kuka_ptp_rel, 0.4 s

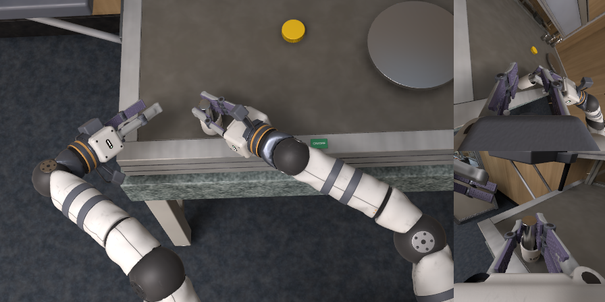R joints 127 -11 84 50 86 27 25, 594 246 97, 61 72 -34, 76 -65 0, 22. L joints 156 15 -47 63 92 -90 -52, 571 360 142, 67 -66 -33, -26 -63 73, 44. Torso joints 400. Camera 77 149 1247, 34 5 -94, -2 -100 -6

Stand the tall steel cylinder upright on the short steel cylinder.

R: GRIP(57.6)
